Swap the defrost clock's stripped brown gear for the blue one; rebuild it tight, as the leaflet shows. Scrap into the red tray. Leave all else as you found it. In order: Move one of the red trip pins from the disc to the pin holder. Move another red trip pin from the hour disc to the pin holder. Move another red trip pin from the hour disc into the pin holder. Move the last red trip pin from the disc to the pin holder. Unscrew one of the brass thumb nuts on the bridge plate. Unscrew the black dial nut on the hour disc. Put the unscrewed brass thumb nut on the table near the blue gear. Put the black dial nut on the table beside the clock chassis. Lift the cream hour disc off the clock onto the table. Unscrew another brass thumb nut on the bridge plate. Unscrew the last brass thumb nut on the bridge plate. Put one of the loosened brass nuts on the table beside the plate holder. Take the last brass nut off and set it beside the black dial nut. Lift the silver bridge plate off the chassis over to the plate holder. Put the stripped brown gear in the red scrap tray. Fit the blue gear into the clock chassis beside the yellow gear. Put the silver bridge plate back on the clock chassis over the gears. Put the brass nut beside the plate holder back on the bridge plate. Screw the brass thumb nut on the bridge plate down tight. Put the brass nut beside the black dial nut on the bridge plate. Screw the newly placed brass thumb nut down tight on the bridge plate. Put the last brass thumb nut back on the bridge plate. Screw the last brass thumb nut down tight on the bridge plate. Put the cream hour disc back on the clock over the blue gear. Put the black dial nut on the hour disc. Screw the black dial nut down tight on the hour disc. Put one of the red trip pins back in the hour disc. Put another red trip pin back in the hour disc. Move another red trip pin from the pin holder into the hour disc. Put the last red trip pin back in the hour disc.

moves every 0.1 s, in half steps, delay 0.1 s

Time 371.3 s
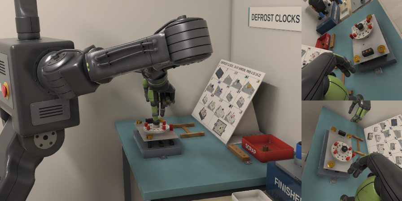C514 R502585545500600500521500598047t515516624i524578625m506577625r490540566l479539560e518517450 L496596639500600501451500587048t515484624i523422626m506422625r490459566l478461560e418559638

done
